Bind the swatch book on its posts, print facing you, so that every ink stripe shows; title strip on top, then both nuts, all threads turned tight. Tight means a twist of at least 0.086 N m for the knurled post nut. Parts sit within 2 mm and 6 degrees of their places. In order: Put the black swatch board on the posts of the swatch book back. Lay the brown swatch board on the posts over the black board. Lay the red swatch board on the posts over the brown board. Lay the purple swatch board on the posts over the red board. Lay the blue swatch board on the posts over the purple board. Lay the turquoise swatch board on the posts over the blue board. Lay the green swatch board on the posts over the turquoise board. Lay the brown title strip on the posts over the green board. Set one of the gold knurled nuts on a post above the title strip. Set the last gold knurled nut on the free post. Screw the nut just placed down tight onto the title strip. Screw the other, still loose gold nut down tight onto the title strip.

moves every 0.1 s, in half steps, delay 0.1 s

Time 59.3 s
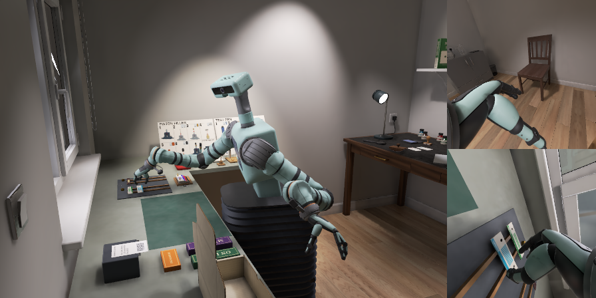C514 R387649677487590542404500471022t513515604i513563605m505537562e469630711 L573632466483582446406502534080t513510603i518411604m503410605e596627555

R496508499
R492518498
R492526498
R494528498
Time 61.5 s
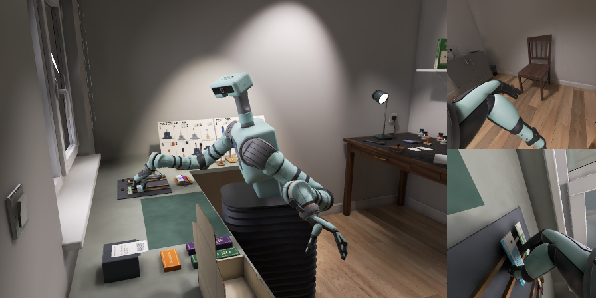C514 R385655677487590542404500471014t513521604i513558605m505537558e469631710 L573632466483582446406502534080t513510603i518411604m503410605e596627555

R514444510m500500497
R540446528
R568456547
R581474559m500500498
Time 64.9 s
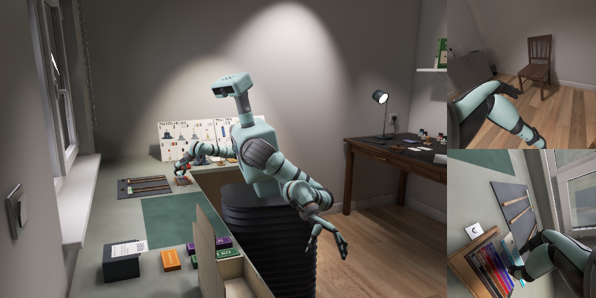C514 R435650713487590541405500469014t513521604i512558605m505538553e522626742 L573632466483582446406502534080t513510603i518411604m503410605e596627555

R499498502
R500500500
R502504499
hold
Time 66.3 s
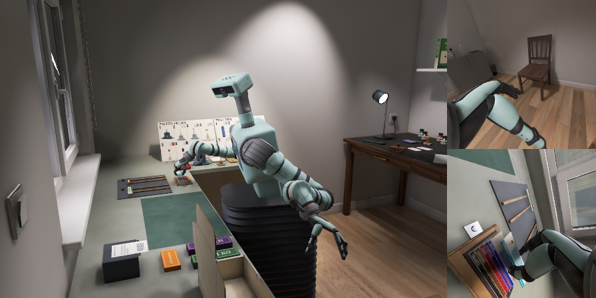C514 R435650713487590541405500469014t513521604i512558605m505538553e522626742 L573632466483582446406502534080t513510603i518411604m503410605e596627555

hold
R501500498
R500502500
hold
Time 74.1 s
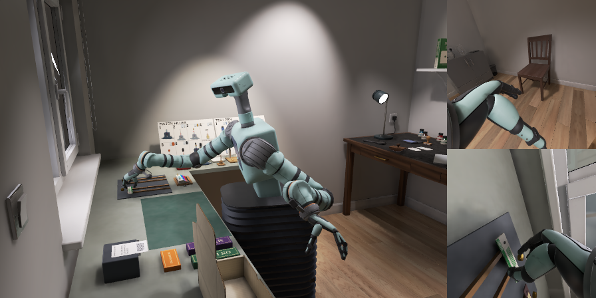C514 R373654673487589544404500471018t513518604i513560606m505536562e461626702 L573632466483582446406502534080t513510603i518411604m503410605e596627555

R502508501
hold
R502498501
hold
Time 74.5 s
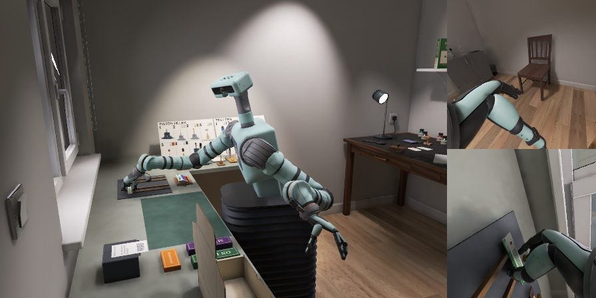C514 R372657673486589544404500471018t513518604i513560606m505536562e461626701 L573632466483582446406502534080t513510603i518411604m503410605e596627555

hold
Rt500503500i500496500
Rt500505500i500494500
Rt500505500i500494500
Rt500505500i500493500
Rt500502500i500496499
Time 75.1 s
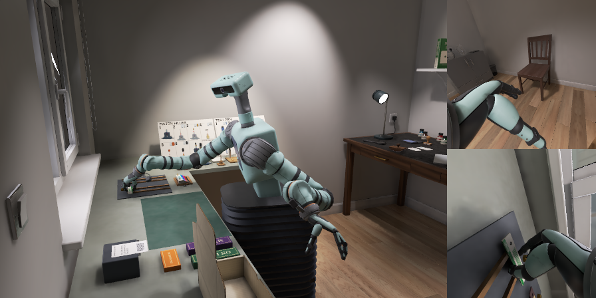C514 R372657673486589544404500471012t513522605i513556606m505536562e461626701 L573632466483582446406502534080t513510603i518411604m503410605e596627555

Rt501507498i501492497m500500499
Rt501512496i502488495m500500497
Rt501515496i502487496
Rm500500497
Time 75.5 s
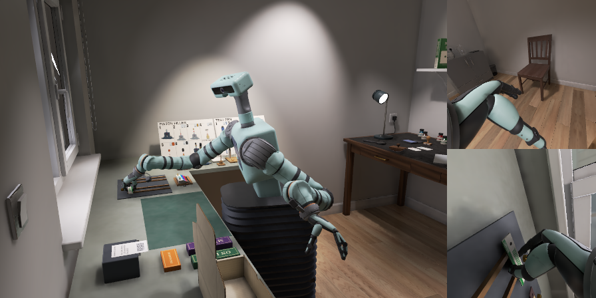C514 R372657673486589544404500471010t513522604i513554605m505537560e461626701 L573632466483582446406502534080t513510603i518411604m503410605e596627555

R502488501m500500497
R502478501i502486496
R505460504t501513496m500500497
R514444510
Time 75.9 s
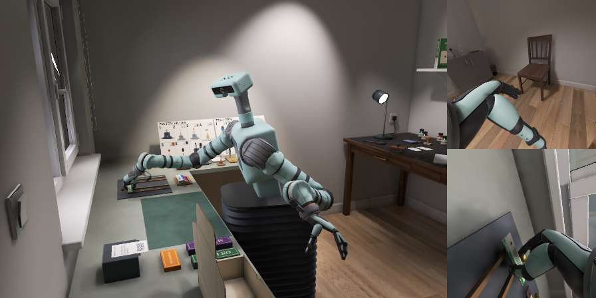C514 R372654673486589544404500471010t513523604i513554605m505537557e461626701 L573632466483582446406502534080t513510603i518411604m503410605e596627555

R542446527
R571456543m500500498
R584474554
R589490559e564518568
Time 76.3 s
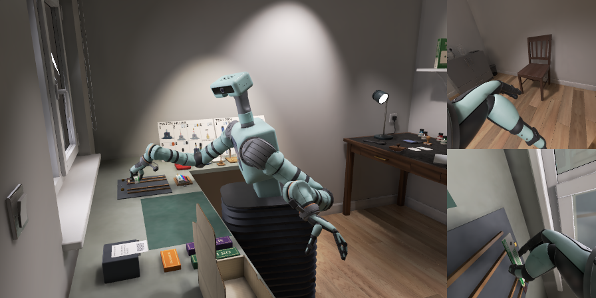C514 R383644680485589544405499470010t513523604i513554606m505537555e465627708 L573632466483582446406502534080t513510603i518411604m503410605e596627555

R591498560m500501499
R592500558
R593500558
R593498558
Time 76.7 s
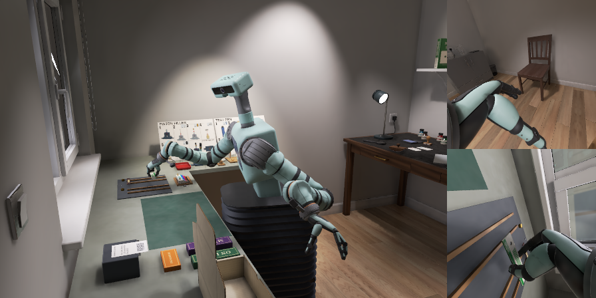C514 R403643693485589544405499470010t513523604i513554606m505537553e481631723 L573632466483582446406502534080t513510603i518411604m503410605e596627555

R592498558
R592500558
R584500554
R574504546
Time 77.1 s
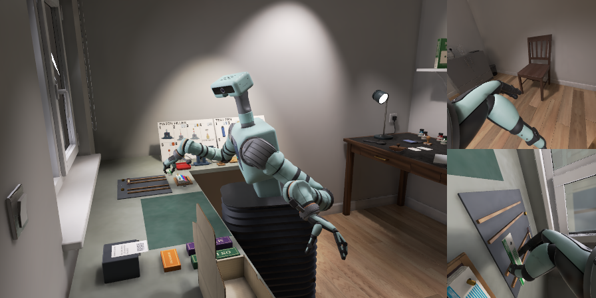C514 R425643707485589544405499470010t513523604i513554606m505538553e507628739 L573632466483582446406502534080t513510603i518411604m503410605e596627555

R556512535
R538520526
R521520512
R507514504
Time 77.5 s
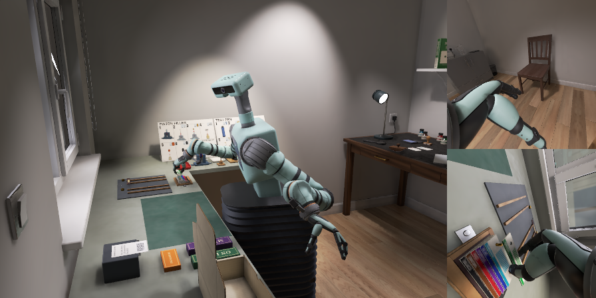C514 R434647712486589544405500470010t513523604i513554606m505538553e519626741 L573632466482582446406502534080t513510603i518411604m503410605e596627555

R502508501
hold
hold
hold
R500500500499500504500
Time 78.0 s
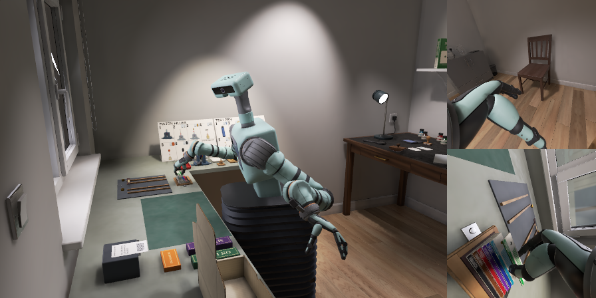C514 R434649713486589544404500471010t513523604i513554606m505538553e521627741 L573632466483582446406502534080t513510603i518411604m503410605e596627555

R498504499500500508500
R500504500
hold
R501502498
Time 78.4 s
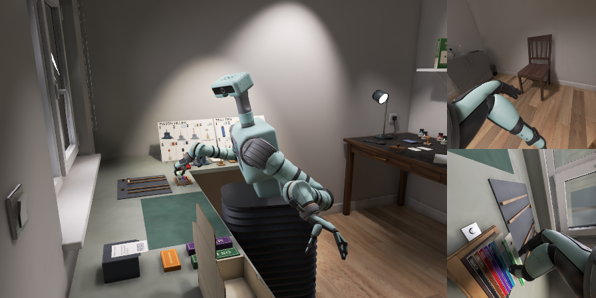C514 R434650713483588544404497471010t513523604i513554606m505538553e523628740 L573632466483582446406502534080t513510603i518411604m503410605e596627555

hold
R500500500
hold
hold
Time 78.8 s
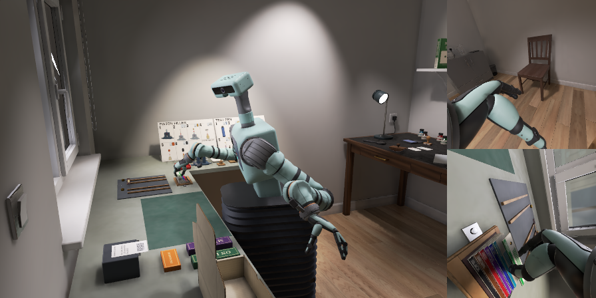C514 R434651712483588544404496471010t513523604i513554606m505538553e523629740 L573632466483582446406502534080t513510603i518411604m503410605e596627555

hold
R502500499
R502504499
R500504500
R500502500t501510498i501490497
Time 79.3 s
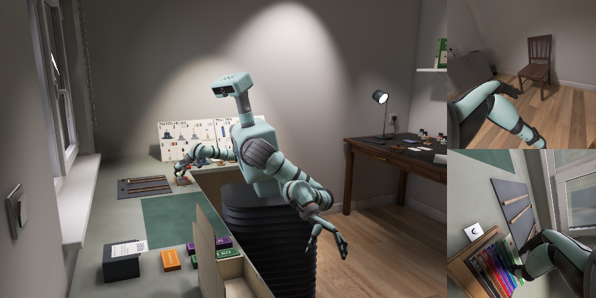C514 R434652712483588544404497471010t513523604i513554606m505538553e523629740 L573632466483582446406502534080t513510603i518411604m503410605e596627555

Rt500503499i500496499
Rt500499500i500501500
Rt500499500i500501500
Rt500499500i500502500
